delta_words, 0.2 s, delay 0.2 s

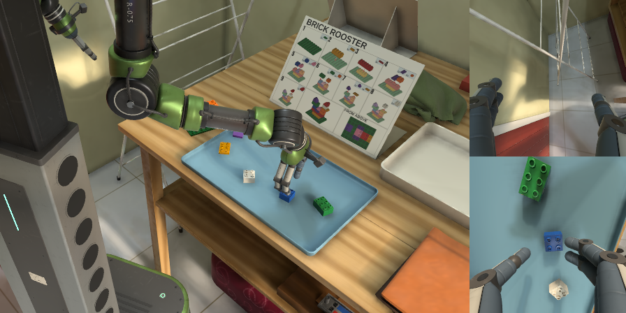R 180 894 918, 1 100 0, -57 1 -82, 50, tips 0 -34 146, 12 33 147, -12 33 146. L -465 757 1407, 15 74 65, 57 47 -67, 126, tips 0 75 145, 12 -74 147, -12 -74 147. Base. Camera 951, 2 66 75, 100 -4 0

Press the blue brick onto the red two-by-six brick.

R left 6 down 4 near 7 tipaway 0 close 1i500499500m500500500 L left 1 B500500500
